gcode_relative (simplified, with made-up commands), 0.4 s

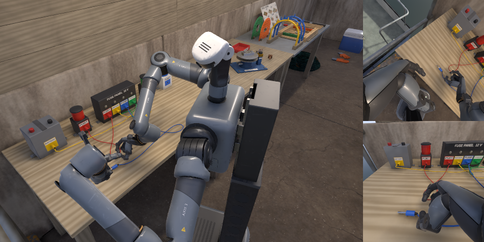R 471 73 53, 30 51 -81, 80 -60 -8, 13, tips 17 26 107, 26 67 109, 6 44 74, -13 40 66. L 363 265 240, -12 -84 -52, -57 -37 73, 48, tips 17 -2 124, 28 -90 125, 6 -44 75, -13 -40 66. Base. Camera -74 740 898, 26 -74 -61, -94 -33 0

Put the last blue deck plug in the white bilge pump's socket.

T1 G91 G1 X13.3 Y26.2 Z-27.8 A-8.2 B3.5 C-0.7 S12.9
T2 G91 G1 X0.0 Y0.0 Z0.0 A0.0 B0.0 C0.0 S48.6
